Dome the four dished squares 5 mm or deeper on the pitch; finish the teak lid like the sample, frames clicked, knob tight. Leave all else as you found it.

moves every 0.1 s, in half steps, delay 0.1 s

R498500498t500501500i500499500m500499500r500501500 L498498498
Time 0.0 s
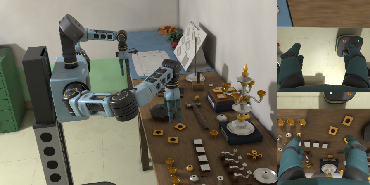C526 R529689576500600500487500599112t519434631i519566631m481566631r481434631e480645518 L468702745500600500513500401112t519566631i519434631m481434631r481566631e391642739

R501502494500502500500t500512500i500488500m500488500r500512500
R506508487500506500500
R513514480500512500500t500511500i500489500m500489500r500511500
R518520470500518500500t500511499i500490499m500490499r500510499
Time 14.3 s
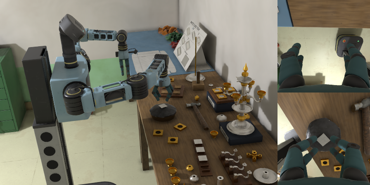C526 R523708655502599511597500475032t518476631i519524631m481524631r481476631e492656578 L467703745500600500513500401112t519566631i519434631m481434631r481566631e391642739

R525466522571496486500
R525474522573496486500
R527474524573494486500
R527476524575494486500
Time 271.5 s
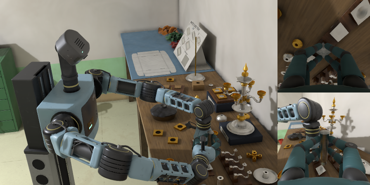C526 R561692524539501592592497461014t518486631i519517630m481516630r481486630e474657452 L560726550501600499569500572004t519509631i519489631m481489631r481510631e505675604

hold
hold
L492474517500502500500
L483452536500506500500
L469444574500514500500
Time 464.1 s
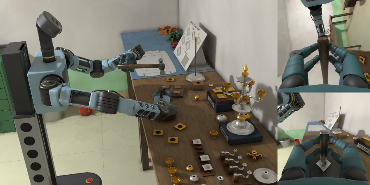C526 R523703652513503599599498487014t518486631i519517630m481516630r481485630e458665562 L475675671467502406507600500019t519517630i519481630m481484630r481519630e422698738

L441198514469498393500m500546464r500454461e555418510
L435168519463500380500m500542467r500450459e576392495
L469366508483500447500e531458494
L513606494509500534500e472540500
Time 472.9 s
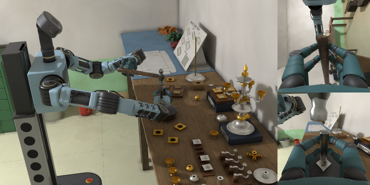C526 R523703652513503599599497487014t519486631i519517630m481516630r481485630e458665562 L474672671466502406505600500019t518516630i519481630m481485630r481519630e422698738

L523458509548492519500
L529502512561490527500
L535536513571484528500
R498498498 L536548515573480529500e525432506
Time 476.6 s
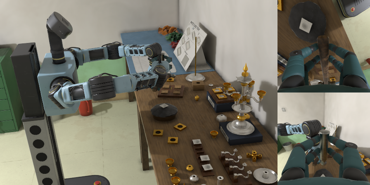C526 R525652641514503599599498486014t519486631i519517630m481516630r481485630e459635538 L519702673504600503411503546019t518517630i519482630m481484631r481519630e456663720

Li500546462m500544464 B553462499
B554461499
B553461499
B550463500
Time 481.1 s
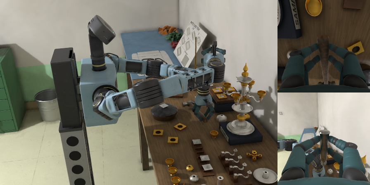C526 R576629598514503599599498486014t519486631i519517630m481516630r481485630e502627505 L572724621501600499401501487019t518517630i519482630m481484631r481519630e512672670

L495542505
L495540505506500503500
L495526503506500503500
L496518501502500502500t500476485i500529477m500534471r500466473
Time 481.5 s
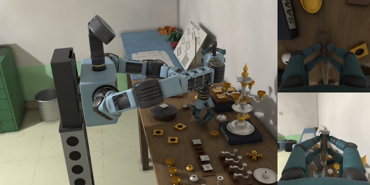C526 R576629598514503599599498486014t519486631i519517630m481516630r481485630e502627505 L572730621500600501401500486000t518507626i519498623m481496626r481504624e512674669

Li500528479
L498506502t501505505i500489509m500495505r500508507
Rt499528484 Lt501504505i500491508r500506506
L498500502500500500500t500502503i500493506r500504504
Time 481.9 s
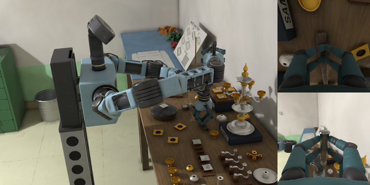C526 R576629598514503599599497486014t519486631i519517630m481516630r481485630e502627505 L572731621499600502401499486000t518508628i519497625m481495626r481506627e512674667

Lt500497501i500496505m500497504r500499502
L500504502t500495500i500497504m500498503r500496501
Lt500495500i500498503m500500503r500496500
Lt500495498i500499501m500500501r500494498
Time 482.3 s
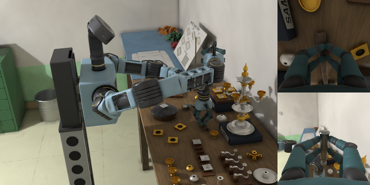C526 R576629598514503599599498486014t518486631i519517630m481516630r481485630e502627505 L572730621499600503401499486000t518510632i519497628m481496629r481510632e512674667

Lt500484492i500515492m500517491r500477488
L498504502t500489493i500510494m500511493r500483490
L498498502t500505498i500493500m500494499r500501497
L498494502t500519500i500476503m500477502r500518500
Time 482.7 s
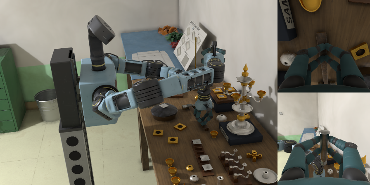C526 R576629598514503599599498486014t518486631i519517630m481516630r481485630e502627505 L572730621499600503401499486000t519508631i519498628m481497629r481507631e512674667

L498490502t500522501i500473503m500474503r500522501
L498490502500498500500i500474502m500479502
L498494498500496500500t500507500i500487500
L501496496502494500500i500496500m500496500
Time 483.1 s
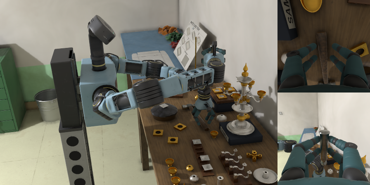C526 R576629598514503599599498486014t518486631i519517630m481516630r481485630e502627505 L572729621499600503401499486042t519529631i519471631m481473631r481527631e512673667

L501498496502494500500
L501498496504494499500t500499500i500502501
L501498496502494498500
L501498496502494498500i500501500
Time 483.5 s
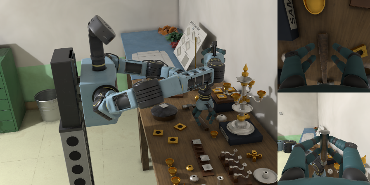C526 R576629598514503599599498486014t518486631i519517630m481516630r481485630e502627505 L573729620499600504402499482043t519529631i519470631m481471631r481529631e512673665

L503498496502494500500
L501498496502494500500
hold
hold
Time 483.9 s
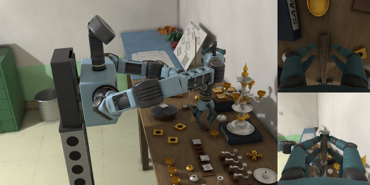C526 R576629598514503599599498486014t518486631i519517630m481516630r481485630e502627505 L574729619498600505402500479042t519529631i519471631m481471631r481529631e512672662

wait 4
L498496502
hold
hold
hold
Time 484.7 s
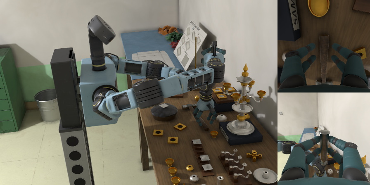C526 R576629598514503599599498486014t518486631i519517630m481516630r481485630e502627505 L574729619498600505402500478042t519529631i519471631m481471631r481529631e512672662

L496512499
L496524497
L494534499
L496532499
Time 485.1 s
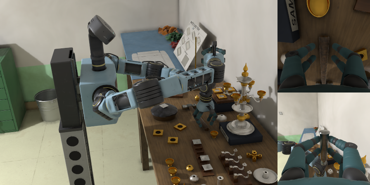C526 R576629598514503599599498486014t518486631i519517630m481516630r481485630e502627505 L574731619498600505402500478042t519529631i519471631m481471631r481529631e512673661

L496522501500500498500
hold
hold
hold
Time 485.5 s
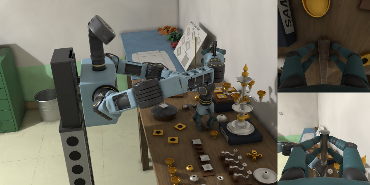C526 R576629598514503599599498486014t518486631i519517630m481516630r481485630e502627505 L574735619499600506402500478042t519529631i519471631m481471631r481529631e512675660

hold
Lt500495500i500505500m500505500r500494500
hold
Lt500495500m500505500r500494500
Lt500495500i500505500m500505500r500494500
Lt500495500i500505500m500505500r500494500
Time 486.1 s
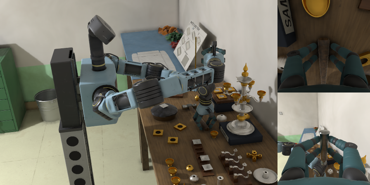C526 R576629598514503599599498486014t518486631i519517630m481516630r481485630e502627505 L574735619499600506402500478033t519525631i519475631m481475631r481524631e512675661

Lt500495500i500505500m500505500r500494500
Lt500495500i500505500m500505500r500494500
Lt500495500i500499500m500505500r500499500
Lt500499500i500502500m500502500r500497499
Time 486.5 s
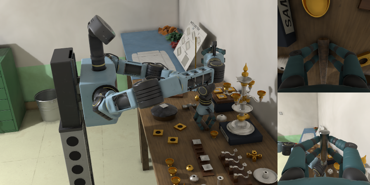C526 R576629598514503599599498486014t518486631i519517630m481516630r481485630e502627505 L574735619499600506402500478024t519519631i519479631m481480632r481519632e512675661

Lt500486494i500522491m500522491r500477490
Lt500474486i500541476m500540476r500460475
Lt500466478i500549462m500548461r500451460
Lt500468480r500452461
Lm500547462
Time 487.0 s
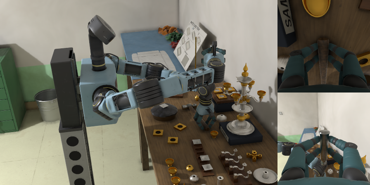C526 R576629598514503599599498486014t518486631i519517630m481516630r481485630e502627505 L574735619499600506402500478019t519516630i519481631m481482631r481516631e512675661

Lr500453462
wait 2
L498476502
L497452504
L496418512
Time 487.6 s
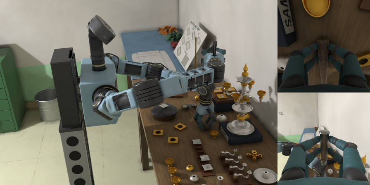C526 R576629598514503599599498486014t518486631i519517630m481516630r481485630e502627505 L574734619499600506402500478019t519516630i519481631m481482631r481516631e512674661

L492398525
L489394551
L486410571e501462563
L485436577
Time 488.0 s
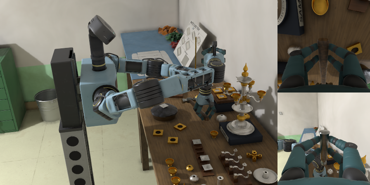C526 R576629598514503599599498486014t518486631i519517630m481516630r481485630e502627505 L574720622500600504402501478019t519516629i519481630m481482631r481516631e513670667

L489458565
L492476541
L493488521
hold
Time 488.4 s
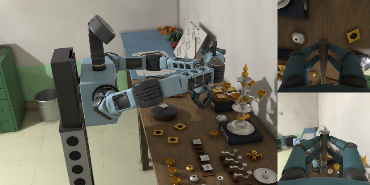C526 R576629599514503599599498486014t518486631i519517630m481516630r481485630e502627505 L572711633500600504402501478019t519516629i519481630m481482631r481516631e512666678

hold
Lt500469482i500547463
hold
B499502499
B495507497
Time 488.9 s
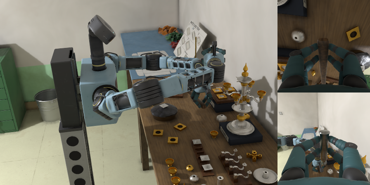C526 R576629598514503599599498486014t518486631i519517630m481516630r481485630e502627505 L572711634499600504402500478019t519516629i519481630m481482631r481516631e512666678

L496496501 B490516493
B484525489
B479533485
B474540482
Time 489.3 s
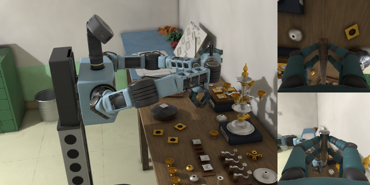C526 R572630600516503599599498484014t518486631i519517630m481516630r481485630e496627509 L568711636499600504402500480019t519516629i519481630m481482631r481516631e509666683

B470546479
B467551477
B465555475
B464558474
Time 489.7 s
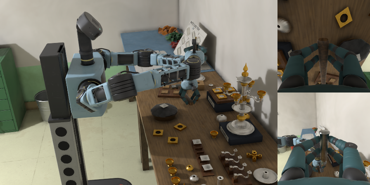C526 R557629610522503598598498479014t518486631i519517630m481516630r481485630e476627523 L555711646500600504401500486019t519516629i519481630m481482631r481516631e499666695

B463560473
B463560473
B464558473
Lt500470483m500547461 B465555475
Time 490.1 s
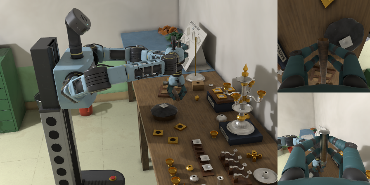C526 R539629624529503596596498471014t518486631i519517630m481516630r481485630e451627543 L540711659500600504400500494019t519516629i519481630m481482631r481516631e488666713

Rt501528484i499458471m499456465r499542467 B467552477
B470547479
B474541481
B478534485
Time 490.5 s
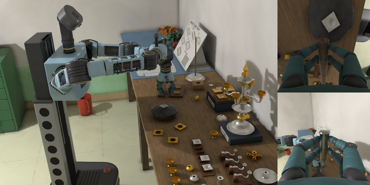C526 R524629637536503593593497464014t519486631i519517630m481516630r481485630e431627563 L527711673501600504400500501019t519516629i519481630m481482631r481516631e479666729

B483526488
B489517492
B494509496
hold
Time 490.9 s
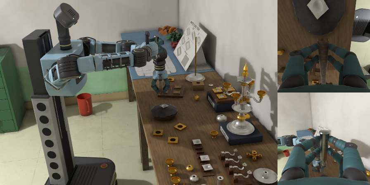C526 R516629645539503592592497461014t519486631i519517630m481516630r481485630e420627573 L521711680501600504400500504019t519516629i519481630m481482631r481516631e475666738

hold
hold
hold
hold
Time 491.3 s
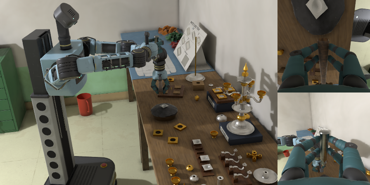C526 R516629645539503592592498461014t519486631i519517630m481516630r481485630e420627574 L521711680500600504400500505019t519516629i519481630m481482631r481516631e474666739

hold
hold
hold
R499522504 L493476503489510494500
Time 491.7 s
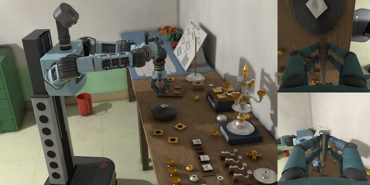C526 R516629645539503592592498461014t519486631i519517630m481516630r481485630e420627574 L521711680501600504400500505019t519516629i519481630m481482631r481516631e474666739

R503548508 L489454507477522489500
R506584515 L486428510464538483500
R509608520 L484410512457548478500
R511626520 L482400512449554475500
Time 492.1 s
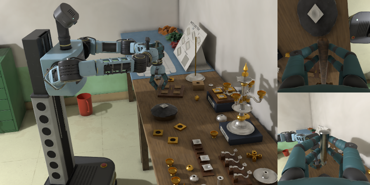C526 R517639646539503592592497461014t519486631i519517630m481516630r481485630e421630573 L520704680507599488402509518019t519516629i519481630m481482631r481516631e474667747

R514634518500500498500 L480394511447556472500
R514636518 L482394510445558472500
R512638518 L482394510445558472500
R512638518 L484394510445558472500
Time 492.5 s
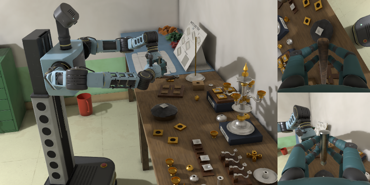C526 R520661649539502592592497461014t519486631i519517630m481516630r481485630e427639572 L517686681512588454415533541019t519516629i519481630m481482631r481517631e471669763

R512638518 L484394510446558470500t500470484m500547460r500453461e482514538
R512634516 L484394510444558470500e486514526
R510624516 L483398508444558470500
R507602511 L475408509442558469500
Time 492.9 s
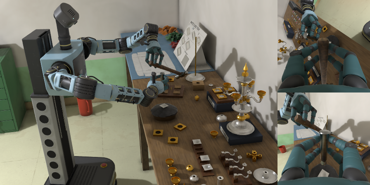C526 R523685652539502592592497461014t519486631i519517630m481516630r481485630e434651575 L515669682503566425438560551019t519516630i519481630m481482631r481517631e468672771

R503578508 L460426510442558469500
R499544504500500498500 L439450514442558469500
L419474519442558469500
L406490519442558469500
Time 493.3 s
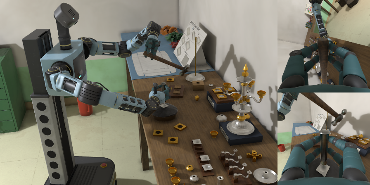C526 R524698653539502592592497461014t519486631i519517630m481516630r481485630e438660578 L507657683483539409466584542019t519516630i519481630m481483631r481517631e466678771

L400498520440558469500
L400508518442558469500
R498498502 L405518517443554472500
L423536513455544477500
